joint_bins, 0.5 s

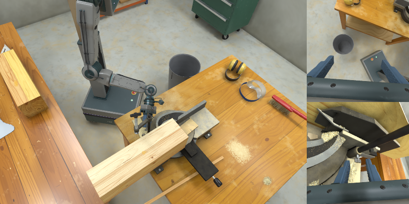R joints -4 21 84 -39 -80 -145, 425 -583 821, 5 -86 -51, -47 -47 75, 36. L joints 8 110 125 -63 63 0, 443 388 1322, 28 -29 -91, -52 -84 11, 110. Torso joints 893. Camera 526 -1190 1962, -6 56 -82, 99 17 4

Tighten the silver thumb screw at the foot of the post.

130 132 119 130 135 133 73 128 128 128 128 128 128 255 128
